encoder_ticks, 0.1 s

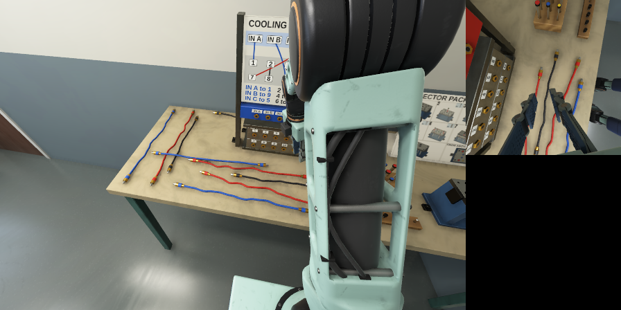R joints -35 25 -32 108 -4 45 73, 517 -1 190, 13 -26 -96, -90 -44 0, 30. Torso joints 409. Base. Head 10 47. Camera -1 149 695, 67 12 -73, 18 -98 0
1646,2331,1679,3276,2002,2558,2876,30,409,0,0,2048,2164,2581

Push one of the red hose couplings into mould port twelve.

1651,2408,1657,3244,2018,2545,2954,30,409,0,0,2048,2164,2581
